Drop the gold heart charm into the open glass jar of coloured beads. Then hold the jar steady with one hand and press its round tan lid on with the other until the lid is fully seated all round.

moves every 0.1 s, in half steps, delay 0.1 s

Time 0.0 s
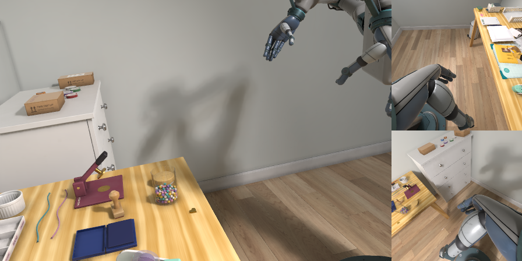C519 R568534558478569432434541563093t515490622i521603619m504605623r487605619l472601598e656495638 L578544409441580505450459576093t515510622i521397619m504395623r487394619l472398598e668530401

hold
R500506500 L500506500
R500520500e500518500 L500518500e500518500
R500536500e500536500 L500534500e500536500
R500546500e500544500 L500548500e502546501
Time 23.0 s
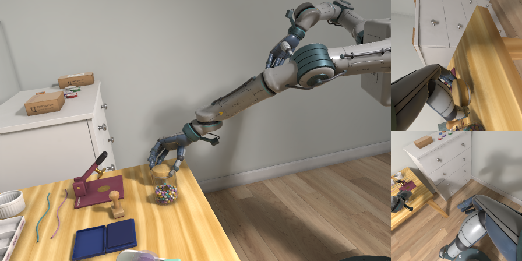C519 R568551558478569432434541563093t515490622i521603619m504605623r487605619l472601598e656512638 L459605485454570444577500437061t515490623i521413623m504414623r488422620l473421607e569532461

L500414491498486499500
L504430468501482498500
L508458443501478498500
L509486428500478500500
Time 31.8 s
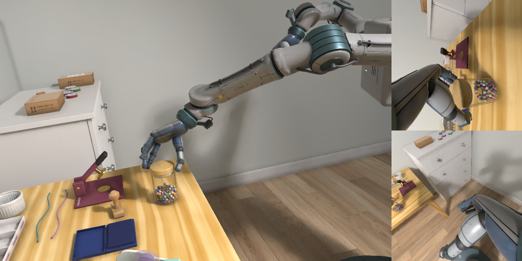C519 R568551558478569432434541563093t515490622i521603619m504605623r487605619l472601598e656512638 L463594458478579443594501465089t515505622i522400620m504402623r488407620l472404601e572525448

Lr500496500
Lt500498500
Lt500499500l500501500
hold
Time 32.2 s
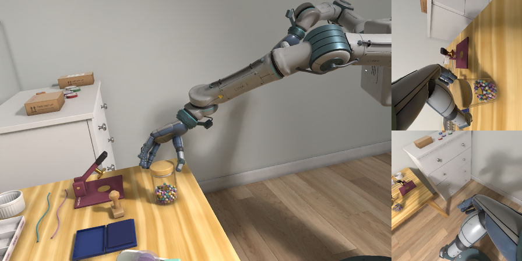C519 R568551558478569432434541563093t515490622i521603619m504605623r487605619l472601598e656512638 L463594458478579443594501465084t515503622i522403621m504403623r488403620l472403601e572525448

hold
Ll500502501
hold
hold
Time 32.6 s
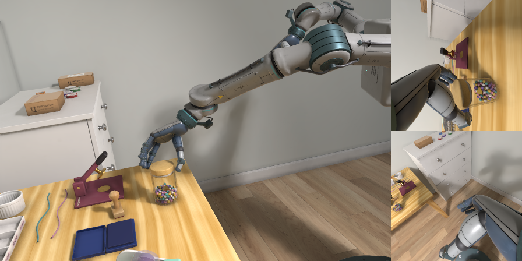C519 R568551558478569432434541563093t515490622i521603619m504605623r487605619l472601598e656512638 L463594458478579443594501465084t515502622i522403621m504403623r488403620l472404601e572525448

hold
hold
hold
hold
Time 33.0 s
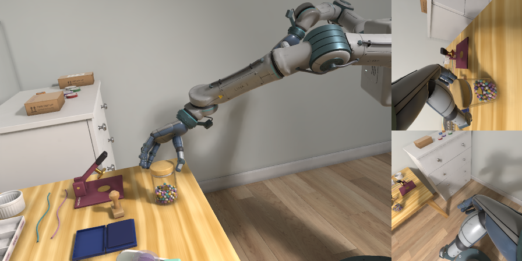C519 R568551558478569432434541563093t515490622i521603619m504605623r487605619l472601598e656512638 L463594458478579443594501465084t515502622i522403621m504403623r488403620l472406602e572525448

hold
hold
hold
hold
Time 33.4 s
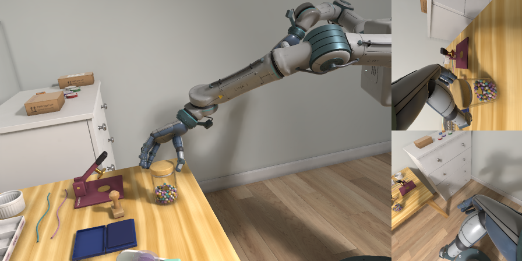C519 R568551558478569432434541563093t515490622i521603619m504605623r487605619l472601598e656512638 L463594458478579443594501465084t515502622i522403621m504403623r488403620l472406602e572525448

L501498498508496502500t500507500i500493498m500492500r500492500l500494497
L504494497515492506500t500508500r500494500
L504490497522488510500
L505488496527484512500r500498499
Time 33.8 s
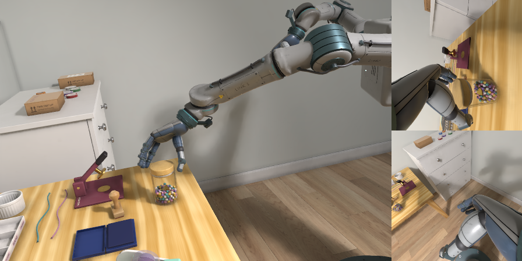C519 R568551558478569432434541563093t515490622i521603619m504605623r487605619l472601598e656512638 L464593458478581446594504467093t515508622i522398619m504397623r488396620l472402600e573524446

L505488496531482514500
L505488496533482515500
L506492497531482514500
L505492496531482514500
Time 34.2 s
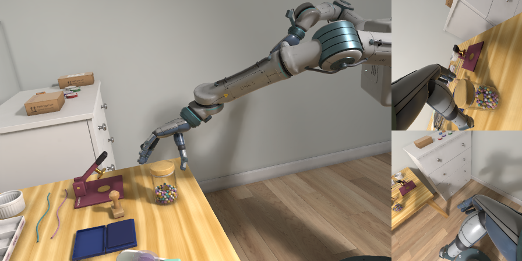C519 R568551558478569432434541563093t515490622i521603619m504605623r487605619l472601598e656512638 L465591458475589463596520482093t515510622i522396619m504395623r487395619l472400599e576523440

L505492496531484514500
L505492496532484513500
L505494496532482513500
L505496496531482514500e514520469
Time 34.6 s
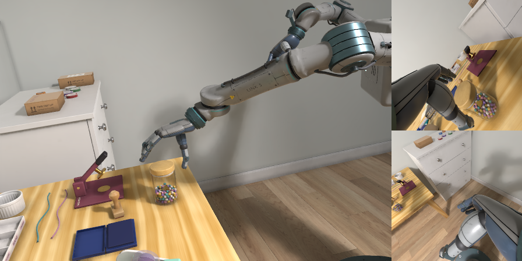C519 R568551558478569432434541563093t515490622i521603619m504605623r487605619l472601598e656512638 L465590458469593481595532501093t515510622i522396619m504395623r487395619l472400599e579524433

L503498495531482514500
L503500495531482514500
L503500495531484514500
L503502495531484514500
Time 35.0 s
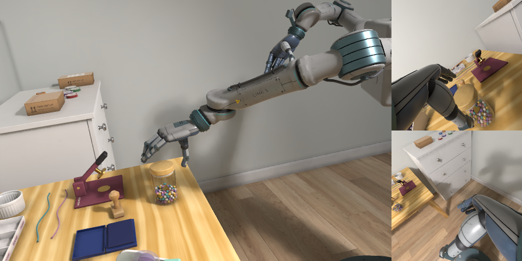C519 R568551558478569432434541563093t515490622i521603619m504605623r487605619l472601598e656512638 L466589458459591500588540524093t515510622i522396619m504395623r487395619l472400599e583529426

L505506496531482514500
L503508495533482515500
L502512496533484515500
L501516494531482514500
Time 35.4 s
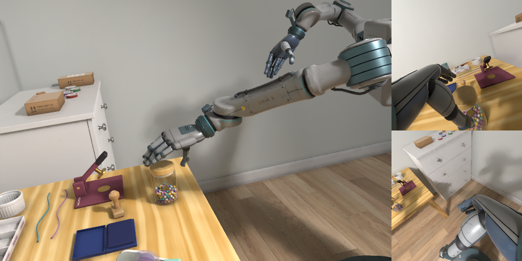C519 R569551558478569432434541563093t515490622i521603619m504605623r487605619l472601598e656512638 L466590457449585513581541542093t515510622i522396619m504395623r487395619l472400599e584532423

L500520496531482514500
L500522496533482515500
L502520496531484514500
L502518496531482514500
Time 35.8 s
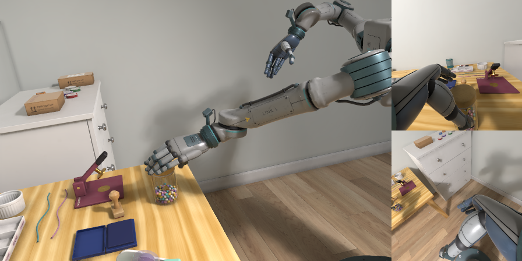C519 R568551558478569432434541563093t515490622i521603619m504605623r487605619l472601598e656512638 L466593457438574525570537561093t515510622i522396619m504395623r487395619l472400599e585538422

L501518498533482515500
L498518499533482515500
L498520499531482514500e499532506
L498522499531484514500
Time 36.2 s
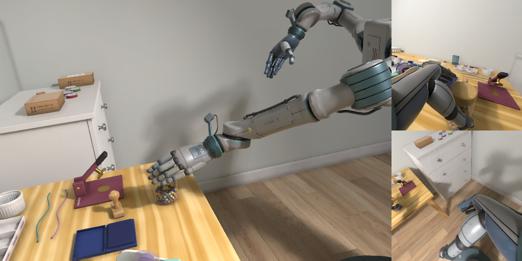C519 R569551558478569432434541563093t515490622i521603619m504605623r487605619l472601598e656512638 L466597457426558533556526579093t515510622i522396619m504395623r487395619l472400599e585545423

L495530497531482514500
L491536500531482514500
L490538506531484514500
L490536506527484512500
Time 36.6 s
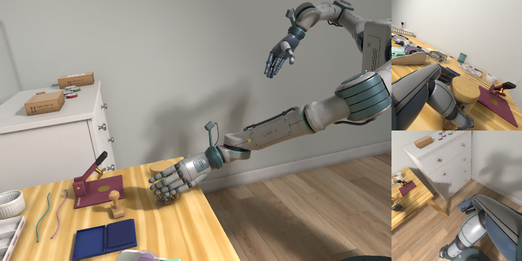C519 R569551558477569432434540563093t515490622i521603619m504605623r487605619l472601598e656512638 L464603457416541535543511590093t515510622i522396619m504395623r487395619l472400599e583552427

L492528502520488509500
L495518502515492506500
L497508501
L499502502502498501500
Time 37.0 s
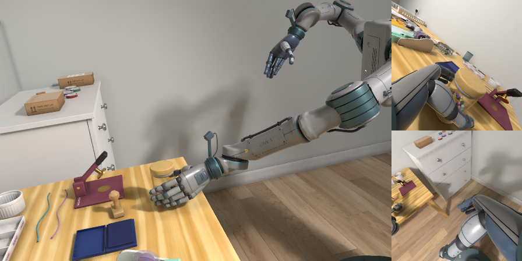C519 R568551558478569432434541563093t515490622i521603619m504605623r487605619l472601598e656512638 L462608457411532534536501593093t515510622i522396619m504395623r487395619l472400599e581556431

hold
hold
hold
hold
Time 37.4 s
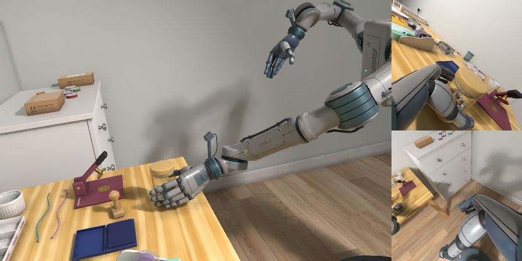C519 R568551558478569432434541563093t515490622i521603619m504605623r487605619l472601598e656512638 L462608458411531533535500594093t515510622i522396619m504395623r487395619l472400599e581556432

hold
hold
hold
hold
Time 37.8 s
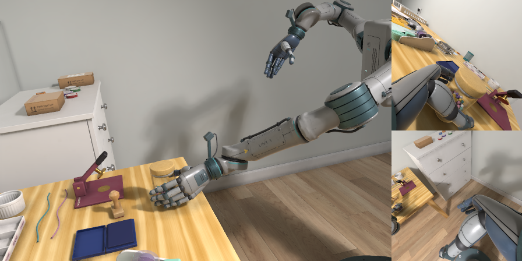C519 R568551558478569432434541563093t515490622i521603619m504605623r487605619l472601598e656512638 L462608458411531533535500594093t515510622i522396619m504395623r487395619l472400599e581556432

hold
L504502505t500494500i500504501m500505500r500506500l499502501
L509504509
L507502508t500494500m500505500r500505500
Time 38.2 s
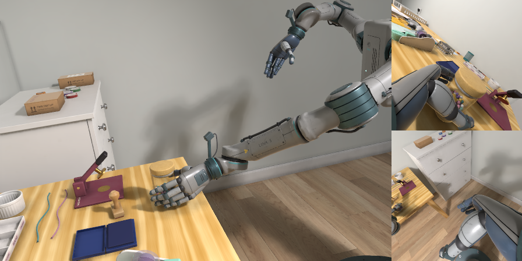C519 R568551558478569432434541563093t515490622i521603619m504605623r487605619l472601598e656512638 L463608458411531533535500594093t515509622i522397619m504396623r488396619l472400599e581556432

Lt500494500m500505500r500505500
Lt500494500i500503501m500505500r500506500
Lt500494500i499514503m500505500l500497498
Lt500495500i499519503m500505500r500505500
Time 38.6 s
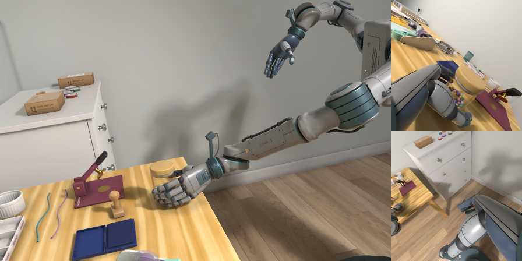C519 R568551558478569432434541563093t515490622i521603619m504605623r487605619l472601598e656512638 L464609459411531533535500594083t515501622i522401620m504403623r488404619l471402600e581556432

Lt500496500i500515502m500505500r500506500
Lt500496500i500503500m500505500
Lt500501500i500499500m500505500r500505500
Lm500505500r500505500
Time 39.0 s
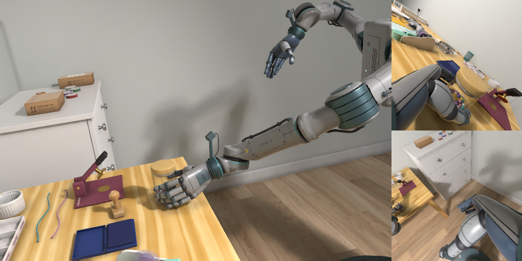C519 R568551558478569432434541563093t515490622i521603619m504605623r487605619l472601598e656512638 L464609459411531533535500594069t515496622i521415623m504410623r488411619l471399598e581556432

Lm500505500r500505500
Lm500505500r500505500
Lm500505500r500505500
Lm500500499r500501500
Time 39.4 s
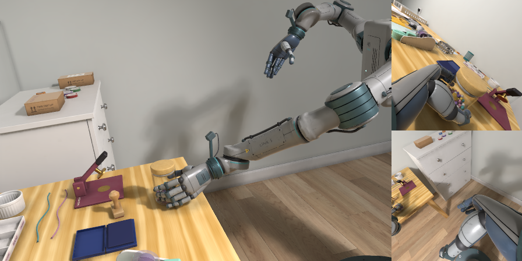C519 R568551557478569432434541563093t515490622i521603619m504605623r487605619l472601598e656512638 L464609459411531533535500594068t515498622i521414623m504415623r488416619l471399598e581556431

Lt500484500i500508500m500503499r500502500l500500501
Lt501468497i500517500m500508499r500504500
Lt503458492i500522499m500512499r500506500l500501501
Li499521498m500512498r500507500
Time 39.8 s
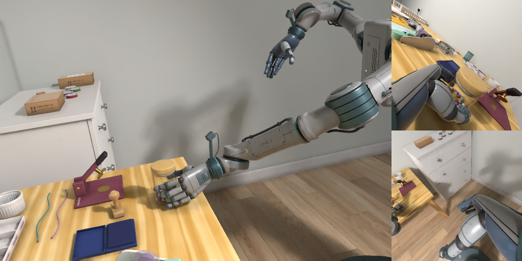C519 R569551558478569432434541563093t515490622i521603619m504605623r487605619l472601598e656512638 L464609459411531534535500594063t515495622i521417623m504416622r488417619l471399599e581556432

Lt503458490i499523497m500514497
Ll501501501
Lm501513498
Lr501507499
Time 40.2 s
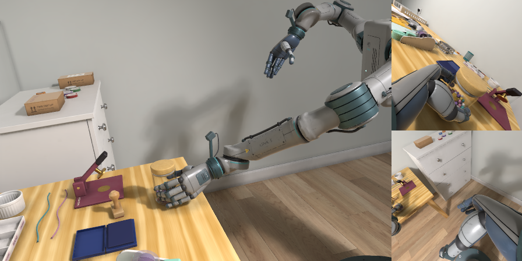C519 R568551558478569432434541563093t515490622i521603619m504605623r487605619l472601598e656512638 L464609459411531533535500594062t516494623i521418623m504417623r487417620l471400599e581556432

Lt502459490l500502501
hold
hold
hold
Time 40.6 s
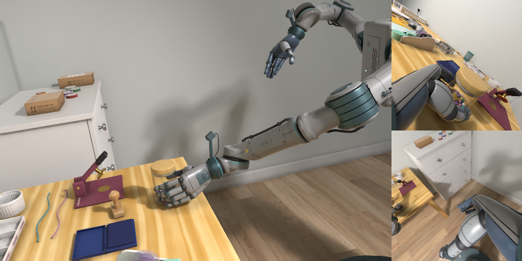C519 R568551558478569432434541563093t515490622i521603619m504605623r487605619l472601598e656512638 L464609459411531533535500594062t516494623i521418623m504417623r488417619l472402600e581556432

hold
hold
hold
hold
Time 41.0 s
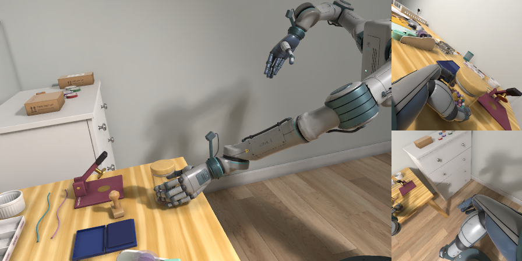C519 R568551558478569432434541563093t515490622i521603619m504605623r487605619l472601598e656512638 L464609459411531533535500594062t516494623i521418623m504417623r488417619l472402601e581556432

hold
Lt501459490m500514498l500499500
hold
hold
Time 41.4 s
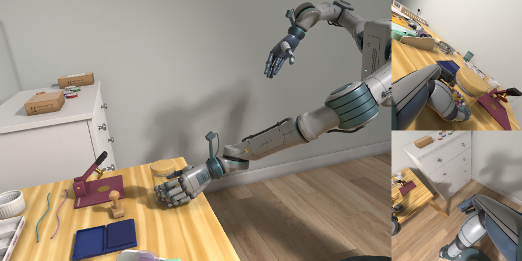C519 R568551558478569432434541563093t515490622i521603619m504605623r487605619l472601598e656512638 L464609459411531533535500594062t516494623i521418623m504417623r488417619l472402600e581556432

Lt500459489l500501501
hold
Rt500502500i500498501m500498500r500498500l500499501
R489504492504496500500t500505501m500499500r500497500l500498501 L502494501l500502501
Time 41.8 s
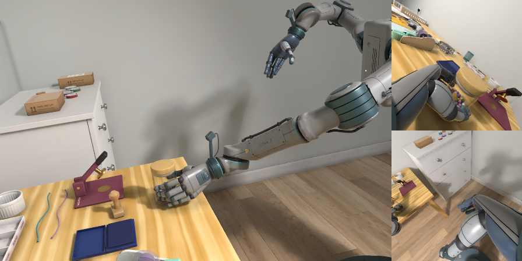C519 R568551558478569432434541563093t515490622i521603619m504605623r487605619l472601598e656512638 L464609459411531533535500594062t516494623i521418623m504417623r488417619l472403601e581556432

R474510481511492501500t500501500i500499500m500499500r500499500l500499500 L504484502
R450518466518486501500t500505501i500497501m500498500r500499500l500499500 L510472510500502500500
R428526452523480499500t500499499i500499500m500499500l500501500 L523466521l500502501
R419530443527478501500t500504501i500498501m500498501l500500501 L537470533502504501500
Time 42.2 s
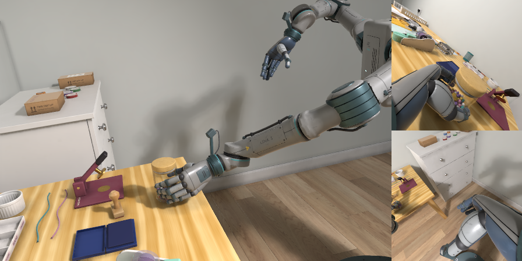C519 R563553554481574436430536562093t515493622i521601620m504604623r487603620l472600599e648504633 L465606460411531534536500593062t514494623i520418623m504416623r488417619l472404602e582554430

R418530442529476502500t500498499i500501500m500499500 L544480544
R421528444529476502500 L550488550500504500500t502459489l500502501e509498487
R426528447530476503500 L555494554500506500500
R432526450529476504500t500499500 L557498554
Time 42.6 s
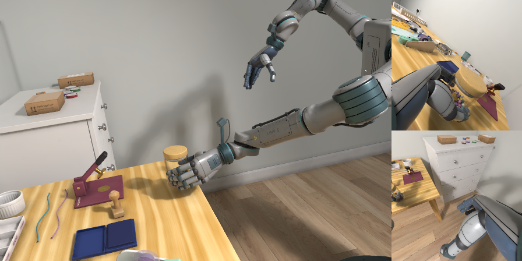C519 R545560542492587451419524554092t515494622i521601620m504602623r488602620l472600599e626493616 L474601469412531536538500593062t514494623i520418623m504416623r488417619l472406602e584552426

R437522452529476502500 L557498555499504502500l500502501
R441520457529478502500 L557498555499506502500
R446520462530478503500 L557500555500506500500
R444520461530476503500 L558500556500506500500l501502501e496506507
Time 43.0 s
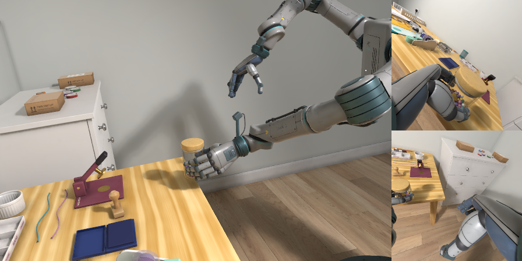C519 R532566532498595470410512543093t515493622i521601620m504602623r488602620l472600600e611492598 L486601480413531539541501591062t514494623i520417623m504416623r488417619l472409603e584551425

R440522456530476503500 L557500555e495508509
R441526450529476502500 L557502555500504500500e493508512
R446526444526478503500 L557500555500506500500t503459489l500502501
R457526436519486503500 L554500552
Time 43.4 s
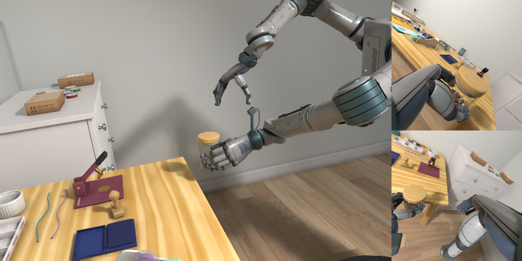C519 R518572522502600494403503526093t515493622i521601620m504602623r488602620l472600600e600499576 L500602494415531542544501590061t514494623i520417623m504416623r488417619l472411604e583553428

R471528428 L550498547502504501500
R481524433 L540500540m500514497l500502501
R490518447 L527500526500502500500
R496508469499500502500 L513498514500502500500
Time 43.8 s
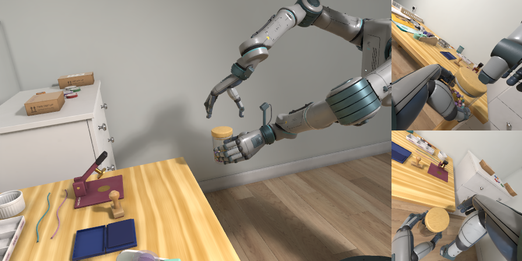C519 R512577508501600500402501522093t515493622i521601620m504602623r488602620l472600600e596507562 L510602503416531544546500589061t515494623i520417623m504416623r487417619l472413605e581553431

R499502488 L504498505l500502501
hold
hold
Lt502460489l500502501
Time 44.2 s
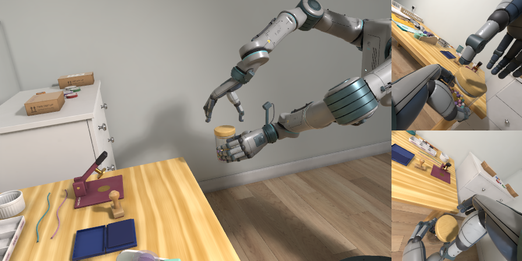C519 R512578505500600500402500521093t515493622i521601620m504602623r488602620l472600600e595508560 L511602504416531545547500588061t515494623i520417623m503416623r487417619l472415606e581553432

hold
hold
Li500524498l500502500
hold
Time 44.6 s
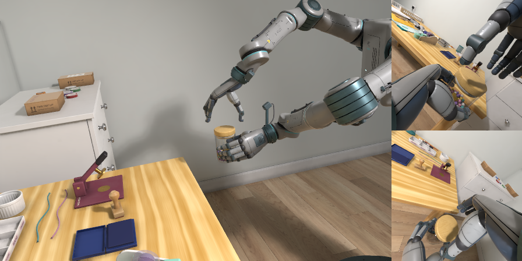C519 R512578505500600500402500522093t515493622i521601620m504602623r488602620l472600600e595507560 L511602504416531545547500588061t515493623i520417623m503416623r487417619l472417606e581553432

hold
Lm501515497l500502501
hold
hold
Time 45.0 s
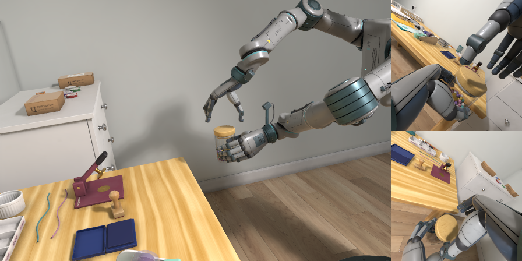C519 R512578505500600500402500522093t515493622i521601620m504602623r488602620l472600600e595507560 L511602504416531545547500588062t515493623i520417623m504416623r487417619l472420607e581553432

hold
Lt501460489l500502500
R500502500t500503500i500497501m500497500r500497500l500498501
R500514500t500507501m500498500
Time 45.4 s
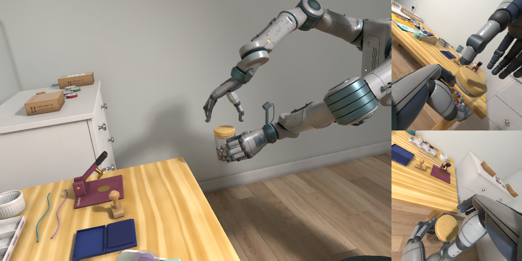C519 R512578505500600500402500522093t515493622i521601620m504602623r488602620l472600600e595507560 L511602504416531545547500588062t515493623i520417623m504416623r487417619l472421607e581553432

R500528500t500503500m500498500 Lr500508500l500499500
R498532499t500507501i500496501m500497500
R498528499t500499499i500501500m500499500
R500526500i500501500
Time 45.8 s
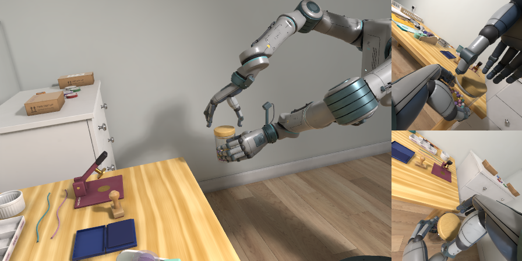C519 R511583505500600500402500521085t515498623i521597621m504599623r488599620l472598601e594510560 L511602504416531545547500588062t515493623i520417623m504416623r487417619l472421607e581553432

R502522501m500501500
R500514500t500498500
hold
hold
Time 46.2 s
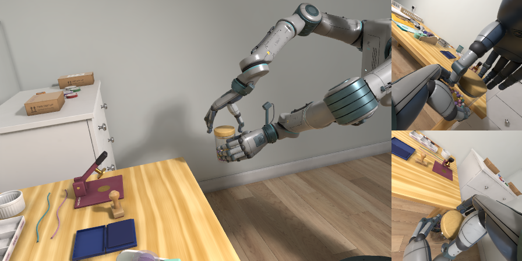C519 R511588505500600500402500522087t515496622i521598621m504599623r488599620l472598601e594512559 L511602504416531545547500588062t515493623i520417623m504416623r487417619l472421607e581553432

R502498501
hold
hold
hold
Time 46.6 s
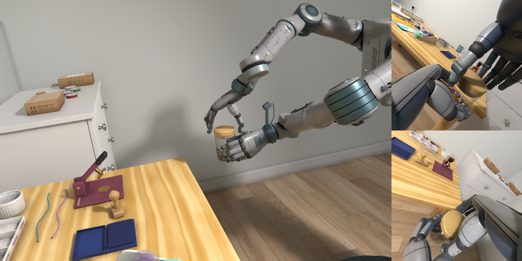C519 R511588505500600500402500522088t515496622i521598621m504599623r488599620l472598601e594512560 L511602504416531545547500588062t515493623i520417623m504416623r487417619l472421607e581553432

hold
hold
hold
hold
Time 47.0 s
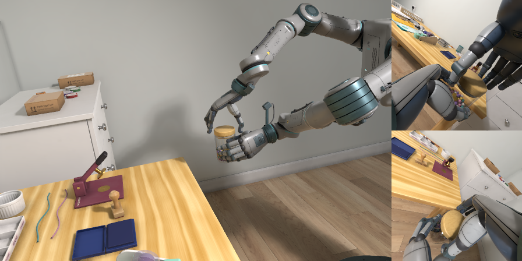C519 R511588505500600500402500522088t515496622i521598621m504599623r488599620l472598601e594512560 L511602504416531545547500588062t515493623i520417623m504416623r487417619l472421607e581553432

Rt500507500i500493502m500493500r500494500l500498501
Rt500512500i500489502m500488500r500489500l500494503
Rt500512500i500489502m500488500r500489500
Rt500510500i500490501m500488500r500489500l501493503
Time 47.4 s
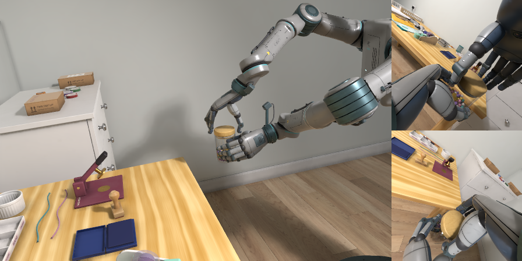C519 R511588505500600500402500522076t515502622i521592622m504593623r488594620l472595602e594512560 L511602504416531545547500588062t515493623i520417623m504416623r487417619l472421607e581553432

Rt500505500i500491501m500488500r500489500l501490503
Ri500495501m500499500r500495500
Rt501522498i499488500m500497499
Rt502539492i499481499m500493498
